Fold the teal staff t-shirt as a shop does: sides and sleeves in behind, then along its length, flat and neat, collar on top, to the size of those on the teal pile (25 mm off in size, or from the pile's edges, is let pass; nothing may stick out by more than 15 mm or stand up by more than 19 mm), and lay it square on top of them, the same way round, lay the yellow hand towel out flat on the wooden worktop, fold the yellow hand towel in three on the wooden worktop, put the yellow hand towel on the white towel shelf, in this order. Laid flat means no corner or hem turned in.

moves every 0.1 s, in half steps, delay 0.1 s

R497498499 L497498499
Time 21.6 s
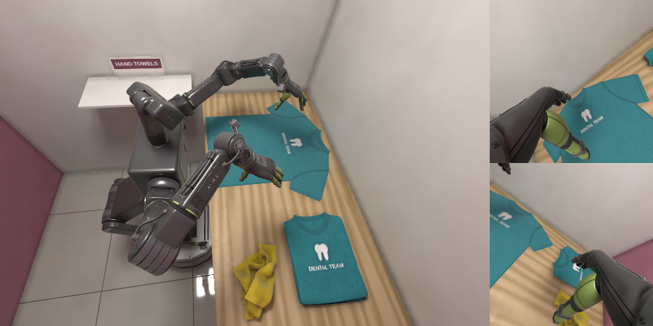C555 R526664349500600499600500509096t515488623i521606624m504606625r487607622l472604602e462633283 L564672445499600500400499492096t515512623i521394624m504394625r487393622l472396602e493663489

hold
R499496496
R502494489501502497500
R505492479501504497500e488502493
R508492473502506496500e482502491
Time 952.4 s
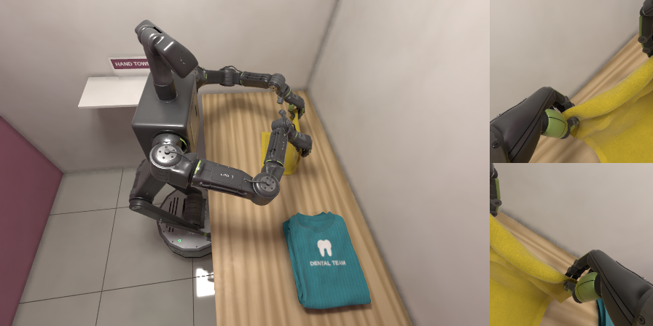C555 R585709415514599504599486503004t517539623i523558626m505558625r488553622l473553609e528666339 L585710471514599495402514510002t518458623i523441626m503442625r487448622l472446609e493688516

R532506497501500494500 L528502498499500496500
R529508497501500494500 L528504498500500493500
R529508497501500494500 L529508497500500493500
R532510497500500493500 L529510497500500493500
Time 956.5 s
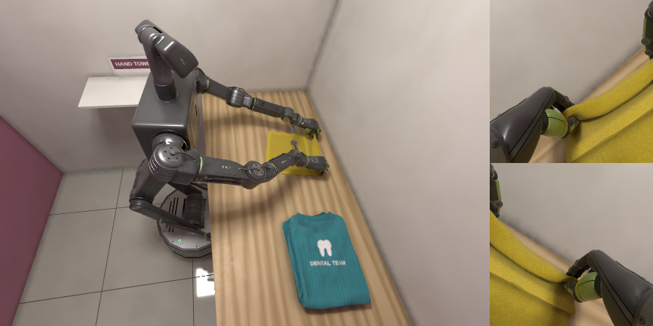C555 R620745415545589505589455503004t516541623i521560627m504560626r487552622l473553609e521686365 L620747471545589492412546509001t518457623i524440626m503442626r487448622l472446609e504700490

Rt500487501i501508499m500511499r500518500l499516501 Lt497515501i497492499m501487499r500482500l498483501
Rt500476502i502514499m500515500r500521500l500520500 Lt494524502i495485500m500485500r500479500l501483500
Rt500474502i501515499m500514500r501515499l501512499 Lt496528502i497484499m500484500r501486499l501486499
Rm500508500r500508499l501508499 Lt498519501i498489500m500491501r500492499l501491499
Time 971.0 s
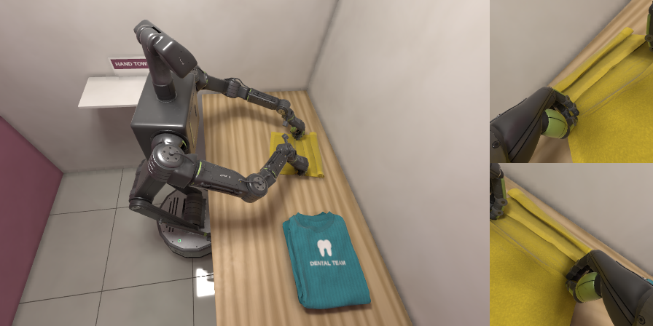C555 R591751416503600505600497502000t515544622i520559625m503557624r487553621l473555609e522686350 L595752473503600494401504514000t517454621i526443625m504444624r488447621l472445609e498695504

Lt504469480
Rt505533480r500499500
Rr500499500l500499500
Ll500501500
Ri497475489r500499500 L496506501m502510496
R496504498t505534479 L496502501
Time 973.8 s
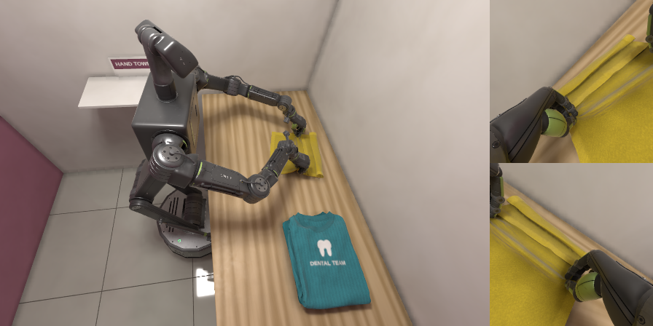C555 R590745416502600505600498502000t516544622i522558626m505556625r487550622l473551610e523684348 L595746473502600494401503514000t515453621i522442626m502445625r488450621l472448609e498693506

R499476498 L497476499
R499470498 L496470498
R499462498 L496462498
R498456497 L496456498
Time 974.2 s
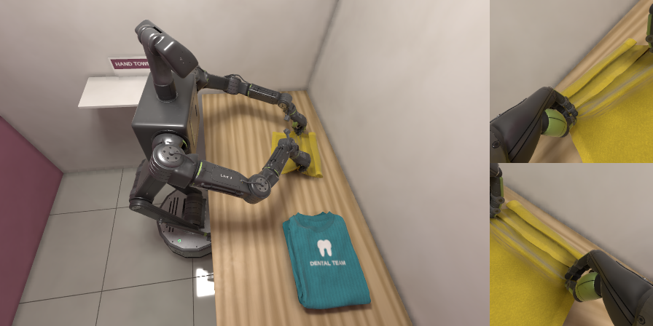C555 R590739416502600505600497502000t516544622i522558626m505556625r487550622l473551610e524681347 L594741473502600494401503514000t515453621i522442626m502445625r488450621l472448609e498691508

R498456497 L496454498
R498456497e509476496 L495454496
R498456497501500497500e511472495 L493456497
R496456498e507480495 L493456497
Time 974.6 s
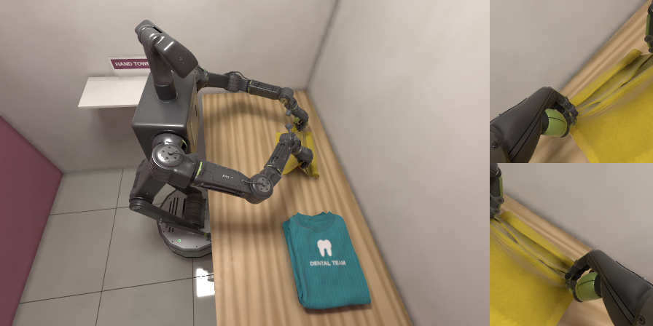C555 R590730416503600505600497502000t516544622i522558626m505556625r487550622l473551610e526676345 L594731473502600494401503514000t515453621i522442626m502445625r488450621l472448609e498688510

R493456497500500500500e505484497 L492454496
R492454496 L492456496
R492456496 L489456495500498500500
R492456496500498500500 L489454495
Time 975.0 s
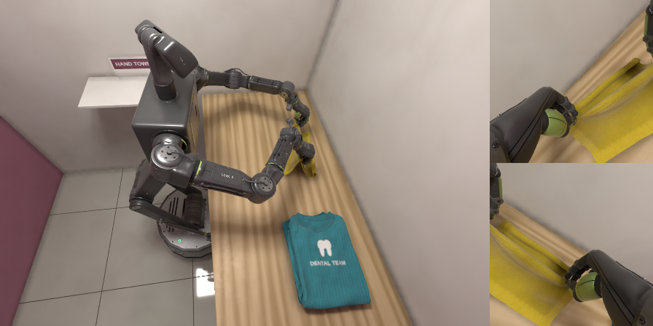C555 R589720416503600505600496502000t516544622i522558626m505556625r487550622l473551610e527673343 L592721472502600494401503514000t515453621i522442626m502445625r488450621l472448609e499685512

R491456494 L488456496
R488456493 L487458495
R487458495 L487456495
R488458493 L487456495500498500500
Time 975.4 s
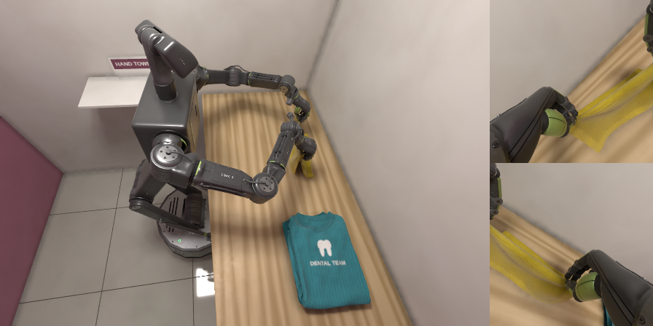C555 R587712415504600505600496503000t516544622i522558626m505556625r487550622l473551610e528669341 L590713472502600494401503513000t515453621i522442626m502445625r488450621l472448609e499683513

R488458493500498500500 L485458496
R488460493e504474492 L484460494
R485460493500498500500e504474492 L483458492500498500500
R482460491 L480460492
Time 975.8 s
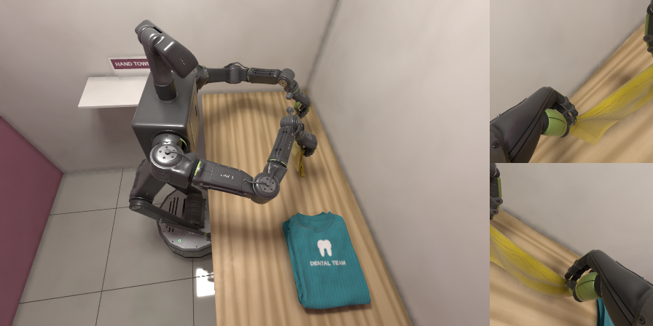C555 R585702414504600505600496504000t516544622i522558626m505556625r487550622l473551610e529664339 L587704471502600494401503512000t515453621i522442626m502445625r488450621l472448609e499680515

R482458491 L478460493
R482460491500498500500 L477458491e501480509
R479460490 L476460490502498499500
R479462490 L476462490
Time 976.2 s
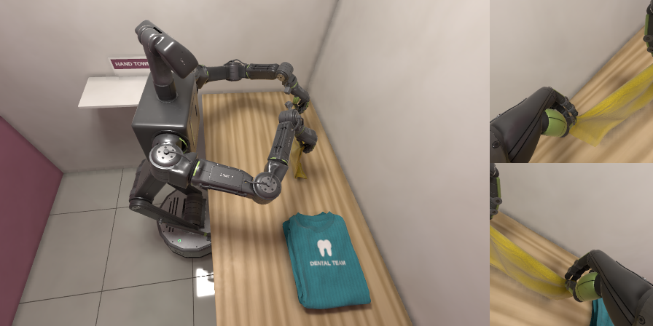C555 R582695412504600505600496505000t516544622i522558626m505556625r487550622l473551610e529661337 L583696469503600494401503511000t515453621i522442626m502445625r488450621l472448609e499676517

R478462489499498503500 L474462491500498500500
R478464489 L474462491
R478464489500498500500 L473464489
R476466490 L473466489500498500500
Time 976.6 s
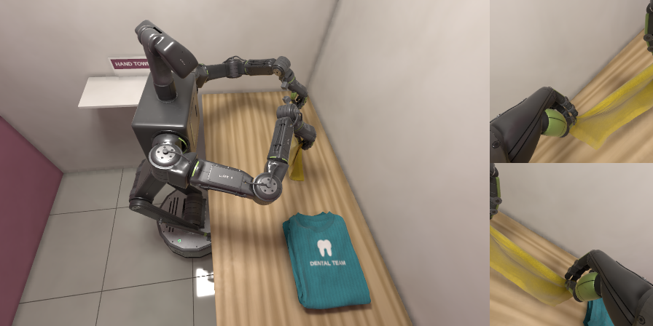C555 R577687411503600505600497506000t516544622i522558626m505556625r487550622l473551610e529657334 L578688468503600494401504510000t515453621i522442626m502445625r488450621l472448609e499674518

R476466490 L473466489
R476466490500498500500 L472466490
R473468489 L472466490501498502500
R472468488 L469468490
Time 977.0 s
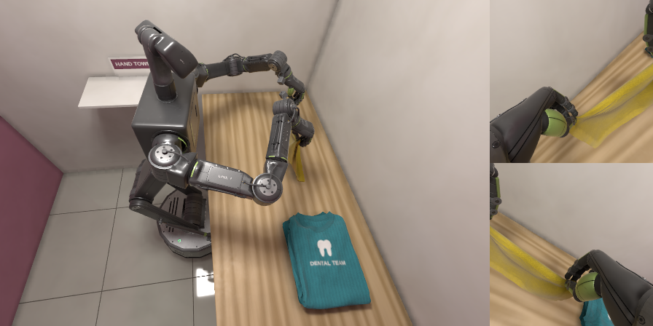C555 R571680409503600505600497507000t516544622i522558626m505556625r487550622l473551610e528655332 L572681466503600495400503508000t514453621i522442626m502445625r488450621l472448609e500671518

R472468488500498500500 L468468488
R470468489e498480487 L468468488500498500500
R469470490 L468470488
R468470488 L465470488500498500500
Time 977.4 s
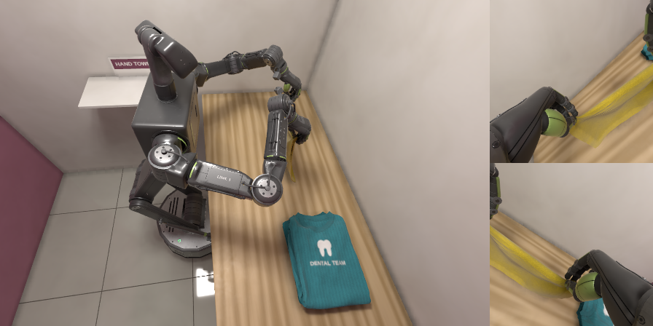C555 R566674407503600505600496508000t516544622i522558626m505556625r487550622l473551610e528651330 L566675464503600495400503507000t514453621i522442626m502445625r488450621l472448609e500669519

R468470488501498502500 L463472489
R469472487 L463474489
R468476488500498500500 L466474489500498500500e501482502
R466476489e495474486 L465476488e495474511
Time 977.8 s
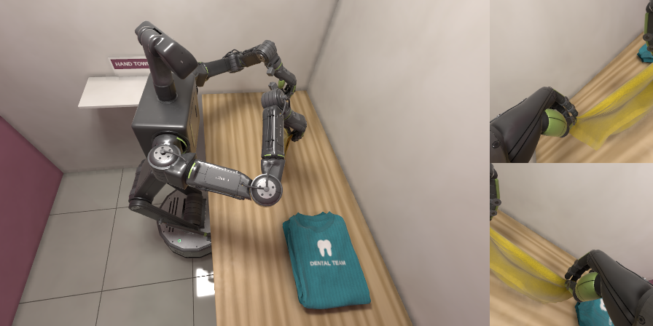C555 R559667404503600506599496509000t516544622i522558626m505556625r487550622l473551610e527648328 L558669462503600494400504506000t514453621i522442626m502445625r488450621l472448609e500666519

R466478489500498500500e493466483 L462478490e493470512
R466480489498498501500e493474486 L462480490500498500500e490468514
R469482490498498501500e495480489 L464482490e489466515
R474486491500498500500e494480487 L470486491e489468512
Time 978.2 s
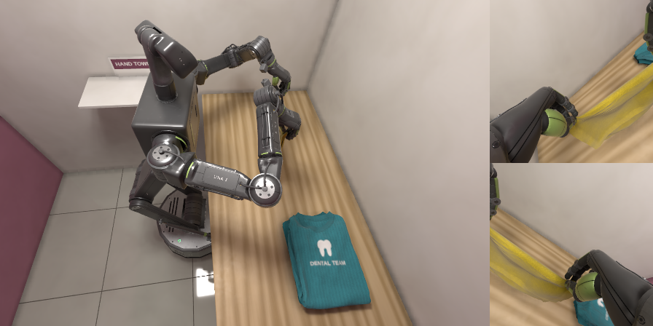C555 R552664403503600505599497511000t516544622i522558626m505556625r487550622l473551610e526642325 L551665460504600495400504505000t514453621i522442626m502445625r488450621l472448609e498659523

R481492494500498500500e492480488 L477490494501498502500e492476506
R485494496e494484492 L483492497e493482505
R491494497e497488495 L491494497
Re499496498
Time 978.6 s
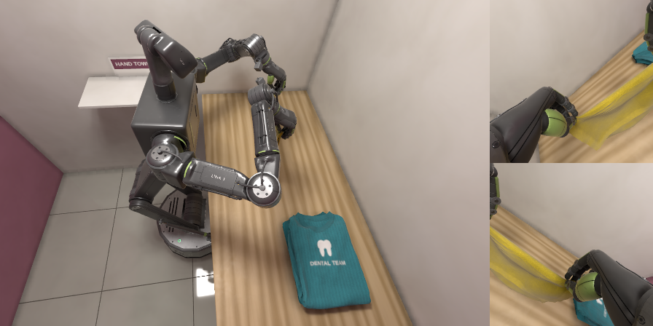C555 R549662402503600505599496512000t516544622i522559626m505556625r487550622l473551610e525638323 L547664459503600495400503504000t514453621i522442626m502445625r488450621l472448609e497655524

hold
hold
hold
hold
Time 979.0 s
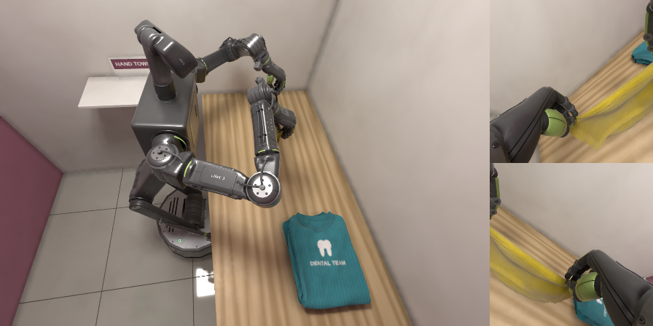C555 R549662402503600505599497512000t516544622i522559626m505556625r487550622l473551610e525638323 L547664459503600495400503504000t514453621i522442626m502445625r488450621l472448609e497655524

hold
hold
hold
hold
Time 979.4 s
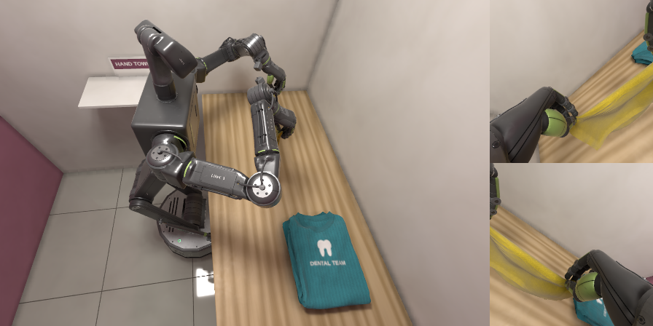C555 R549662402503600505599497512000t516544622i522559626m505556625r487550622l473551610e525638323 L547664459503600495400503504000t514453621i522442626m502445625r488450621l472448609e497655524

hold
hold
hold
hold
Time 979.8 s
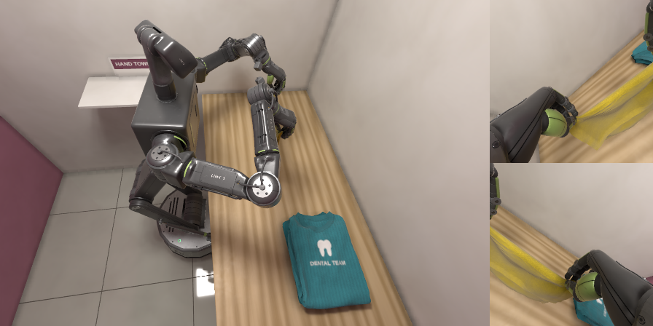C555 R549662402503600505599497512000t516544622i522559626m505556625r487550622l473551610e525638323 L547664459503600495400503504000t514453621i522442626m502445625r488450621l472448609e497655524

hold
hold
hold
hold
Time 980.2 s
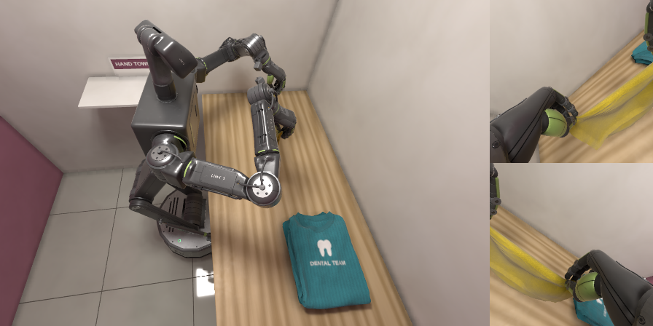C555 R549662402503600505599497512000t516544622i522559626m505556625r487550622l473551610e525638323 L547664459503600495400503504000t514453621i522442626m502445625r488450621l472448609e497655524

hold
hold
R501502497 L501502497
R505508497 L505506497
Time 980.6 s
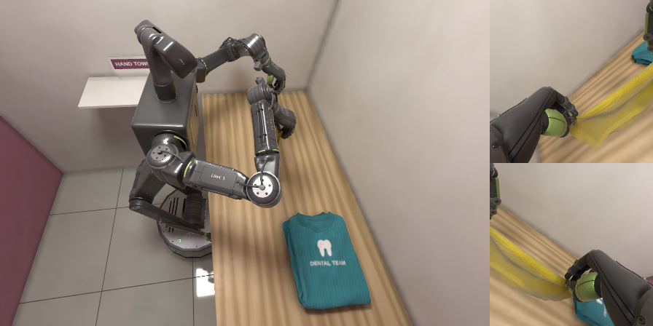C555 R549662402503600505599496512000t516544622i522559626m505556625r487550622l473551610e525638323 L547664459503600495400503504000t514453621i522442626m502445625r488450621l472448609e497655524

R512512497 L511512498499500498500
R518516498 L515516497
R521520498 L521518498
R523522499 L525520498
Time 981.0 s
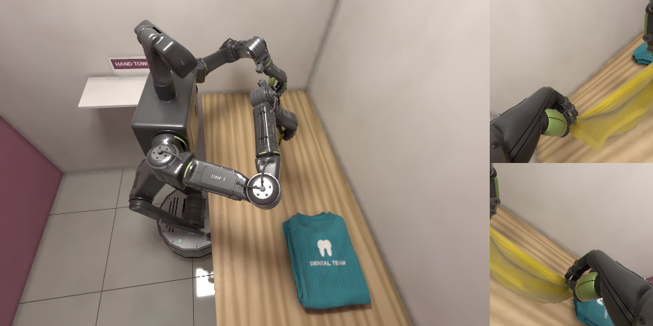C555 R552666402503600505599497512000t516544622i522559626m505556625r487550622l473551610e525641323 L550667459503600494400504504000t514453621i522442626m502445625r488450621l472448609e497657524

R526522499502500499500 L527520496
R528520498 L528520498
R529518497 L529518500501500497500
R529516497 L528516498
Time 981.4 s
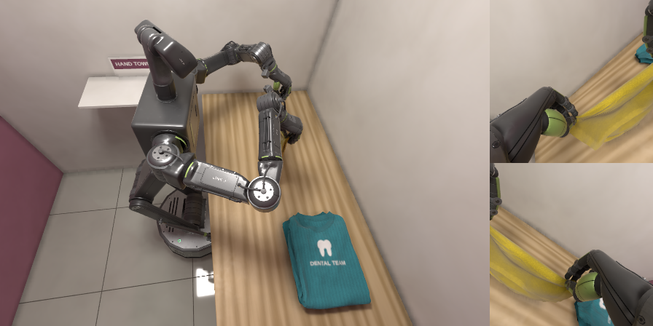C555 R560671402503600506599497512000t516544622i522559626m505556625r487550622l473551610e525644323 L557673459504600494400504504000t514453621i522442626m502445625r488450621l472448609e498660523

R528518498501500497500 L528516498501500497500
R529518500 L530516499
R529518500 L529518500
R528520498 L529520500
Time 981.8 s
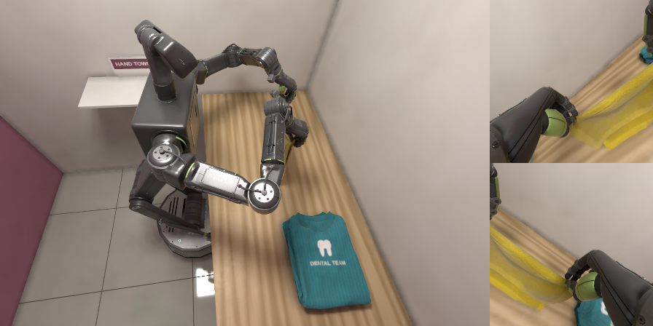C555 R566675402504600506599496512000t516544622i522559626m505556625r487550622l473551610e526647323 L564676459505600494400505504000t514453621i522442626m502445625r488450621l472448609e499662521

R528520498501498497500 L526520499501500497500
R525522498 L525520498
R525522498 L525522498
R525522498 L526522499499500498500
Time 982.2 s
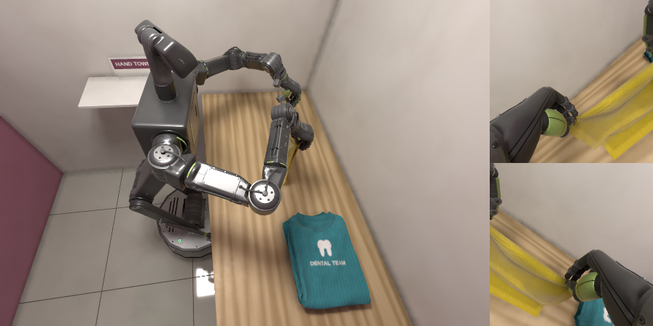C555 R573681402504600506599495513000t516544622i522559626m505556625r487550622l473551610e526651324 L571682459506600495400506504000t514453621i522442626m502445625r488450621l472448609e500665520

R525522498501502497500 L526522499
R524524500e502510506 L526522499
R523524499e502508506 L525522498501500497500
R525522498e502512506 L523522499
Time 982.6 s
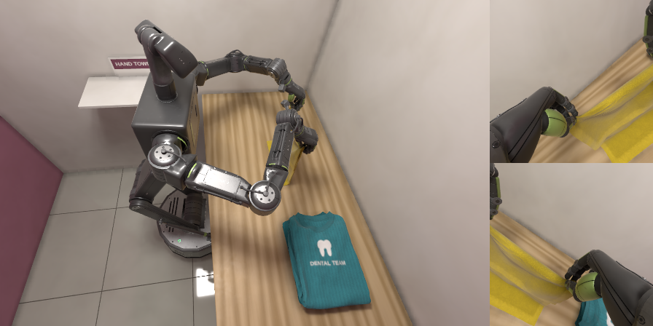C555 R578686403505600506599494512000t516544622i522559626m505556625r487550622l473551610e526653325 L576687459506600494400506504000t514453621i522442626m502445625r488450621l472448609e501667518

R525524498e502512506 L523524499
R525522498501500497500e501512504 L526520499501500497500
R525522498 L526522499
R526522499501500497500 L525522498
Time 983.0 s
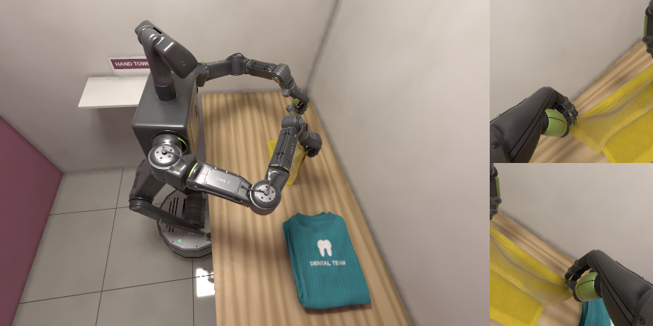C555 R585692402506600506599493512000t516544622i522559626m505556625r487550622l473551610e527656326 L582693459507600494400508504000t514453621i522442626m502445625r488450621l472448609e503670516

R526524499501500497500 L525524498501500497500
R523524499 L525522498
R523522499501500497500 L524522500
R523522499 L524522500501498497500
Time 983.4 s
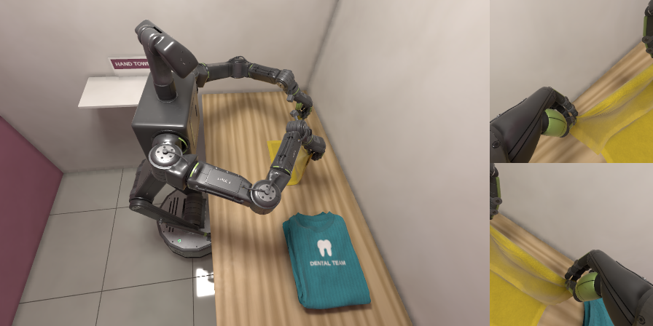C555 R591697403507600506599492512000t516544622i522559626m505556625r487550622l473551610e527659328 L588698459508599494400509504000t514453621i522442626m502445625r488450621l472448609e505672513

R525524498501500497500 L525522498499500496500
R525524498501500497500 L525522498
R525522498501500497500 L524524500501500497500
R523522499502500496500 L523524499
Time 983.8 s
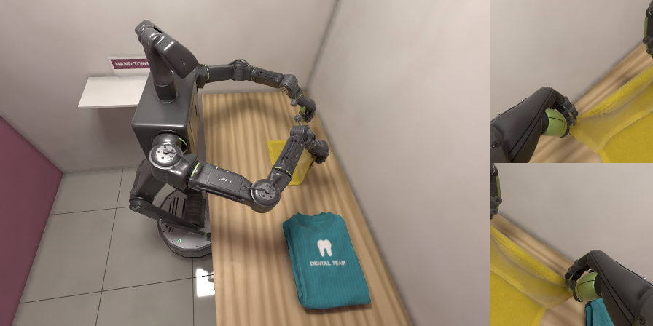C555 R597703403509599507599490512000t516544622i522559626m505556625r487550622l473551610e527662331 L595704459510599494401510504000t514453621i522442626m502445625r488450621l472448609e506675510

R523524499501500494500 L523524499499500496500
R523522499 L523522499e508506487
R521520498501500497500 L522518500499498496500e509502489
R516516499501500497500 L517514500
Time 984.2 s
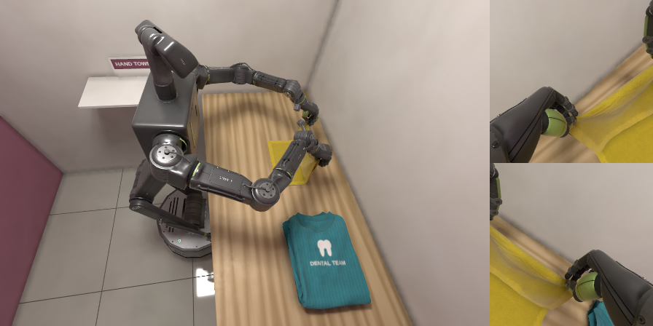C555 R603708403511599507599488512000t516544622i522559626m505556625r487550622l473551610e528665334 L600710460512599494401512504000t514453621i522442626m502445625r488450621l472448609e508676508

R511512498501500497500 L512510499501500497500
R508506497 L508506497
R503502498 L503502498
L499500498
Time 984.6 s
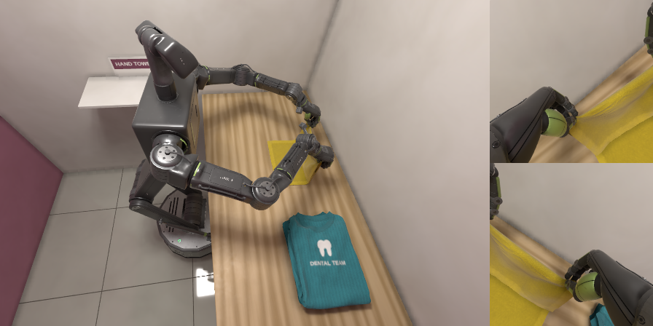C555 R606711403512599507598487512000t516544622i522559626m505556625r487550622l473551610e528666335 L603713460514599494401514504000t514453621i522442626m502445625r488450621l472448609e509677506

R497498499
hold
hold
hold
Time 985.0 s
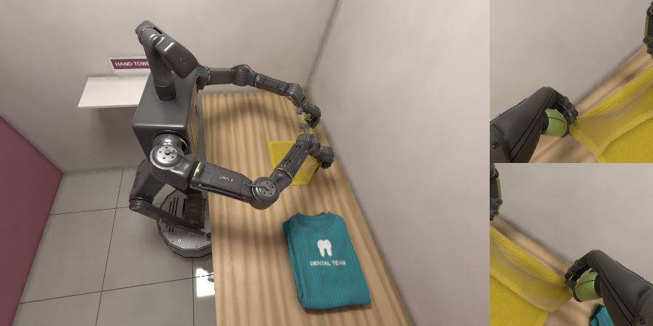C555 R606712403513599507598487512000t516544622i522559626m505556625r487550622l473551610e528666335 L603713460514599494401514504000t514453621i522442626m502445625r488450621l472448609e508677506

hold
hold
hold
hold
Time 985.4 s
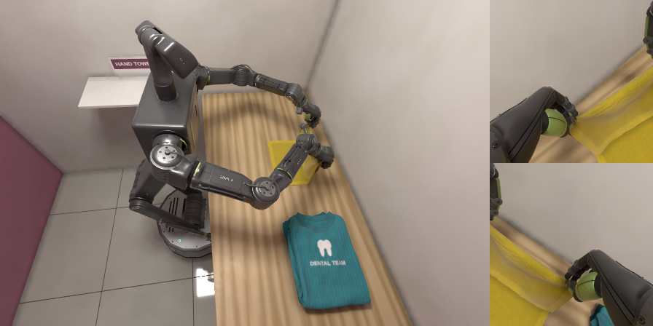C555 R606712403512599507598487512000t516544622i522559626m505556625r487550622l473551610e528666335 L603713460514599494401514504000t514453621i522442626m502445625r488450621l472448609e508677506

R503498501499496498500 L496496501502498499500
R508498502499494498500 L495496503502494499500
R511496502499492498500 L492498503500490500500
R509496503501490497500 L489498502500490500500
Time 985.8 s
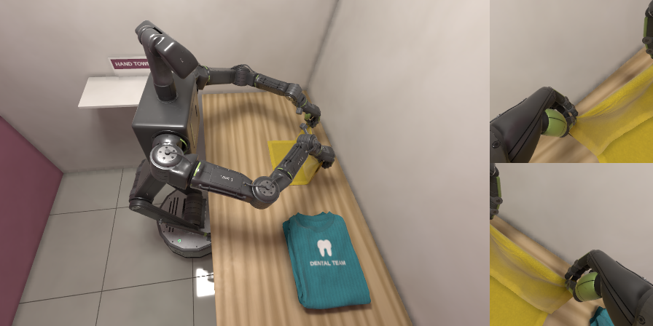C555 R607712403513599507598486515000t516544622i522559626m505556625r487550622l473551610e528666337 L603713460514599495401514501000t514453621i522442626m502445625r488450621l472448609e508677507

R497496499e501494497 L483496500502494499500
R483496497502496499500 L476494497501496497500
R472494495 L468494495
R465496495501498497500 L465496495
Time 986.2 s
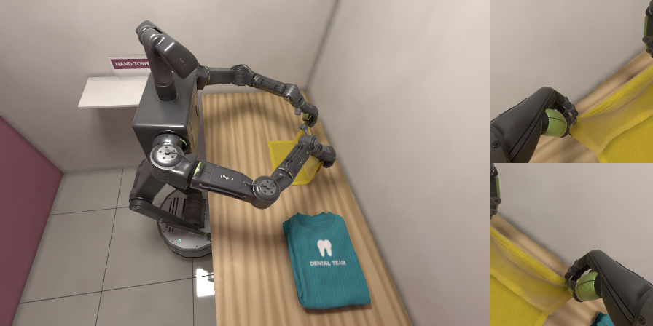C555 R606711404514599508597485520000t516544622i522559626m505556625r487550622l473551610e527665334 L599712460516599495401515496000t514453621i522442626m502445625r488450621l472448609e506678509

R465498495 L466496496501498497500
R468500495 L468498495
R471500496 L468500495
R469500497502500499500m500486493 L471500496
